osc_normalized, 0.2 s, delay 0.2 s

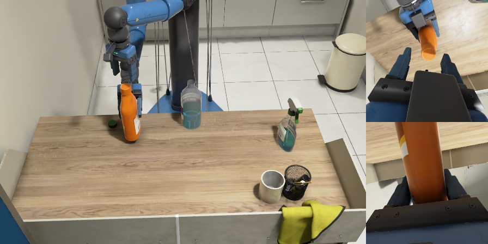R 587 -227 131, 92 3 -38, -4 100 0, 64. L 570 -226 316, 0 0 -100, 51 86 0, 64. Camera 1665 -28 1169, -70 0 -71, 3 100 -2

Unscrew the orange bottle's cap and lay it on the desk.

[-0.003, -0.003, -0.004, -0.001, 0.000, 0.008, -0.23, 0.000, 0.000, 0.000, 0.000, 0.000, 0.000, -0.36]
